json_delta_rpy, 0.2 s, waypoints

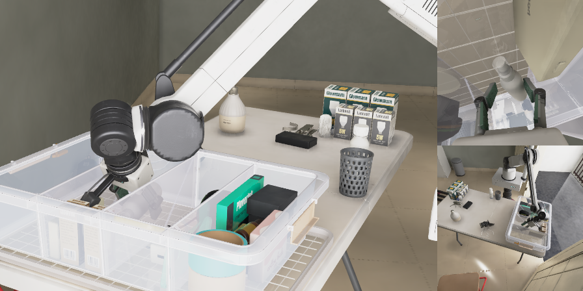R 677 333 34, 16 -57 -81, 98 2 18, 60. Base. Camera 57 1287 538, 41 -86 -31, -90 -44 3

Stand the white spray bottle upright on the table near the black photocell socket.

{"arm": {"position": {"x": -3.2, "y": -0.2, "z": -5.0}, "rotation": {"roll": 0.2, "pitch": 6.2, "yaw": 2.0}}, "base": {"forward": 0.0, "left": -0.1, "turn_left": 0.0}}
